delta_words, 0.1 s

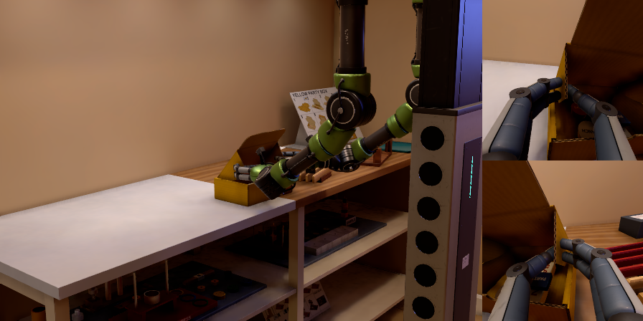R 130 444 2106, -86 5 51, 52 5 86, 0, tips 0 -11 144, 12 3 144, -12 4 144. L -6 446 1948, -64 5 77, 77 -5 64, 2, tips 0 10 145, 12 -8 145, -12 -8 145. Base. Camera 563, 0 21 98, 100 1 0

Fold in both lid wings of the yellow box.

R left 1 down 1 near 1 tipaway 0 open 1t500524486i500481490m500487494 L away 1 tipaway 0 open 2t500501500i500499500m500498500 B500500500
